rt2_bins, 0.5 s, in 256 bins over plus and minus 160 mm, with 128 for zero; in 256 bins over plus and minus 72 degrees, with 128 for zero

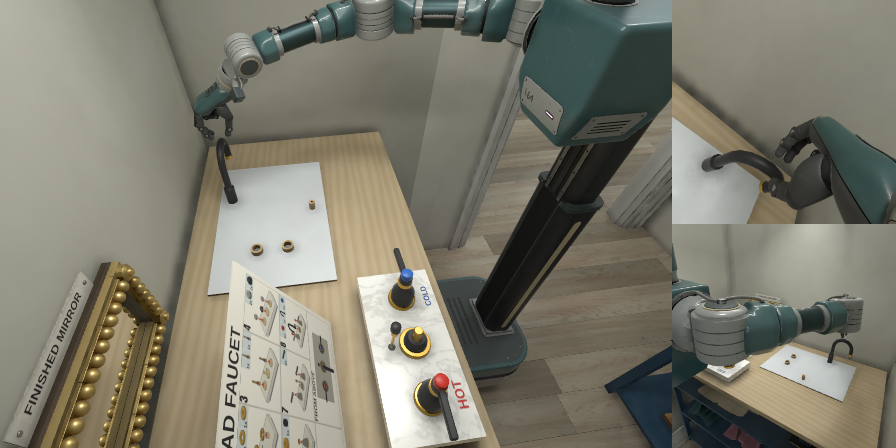R 787 -250 212, 2 -16 -99, 100 3 1, 27, tips 15 26 125, 23 68 125, 7 68 126, -10 40 66, -21 39 60. Base. Camera 566 580 717, -7 -67 -74, -99 12 -2

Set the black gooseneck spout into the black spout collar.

0 133 124 126 128 127 127 183 128 128 128 128 128 128 128 128 128 128 128 128 128 128 128 128 128 128
